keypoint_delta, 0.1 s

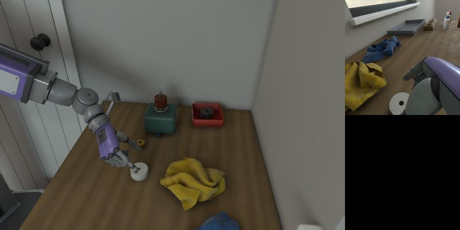R -103 530 540, 72 70 2, 2 1 -100, 46, tips 15 3 122, 15 91 122, 6 36 87, -9 32 79, -18 32 70. Camera 1353, 1 57 82, 100 -1 0

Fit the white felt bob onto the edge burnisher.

R497508499501500492499500501t500500500i500500500m500500500r500500499l500500501
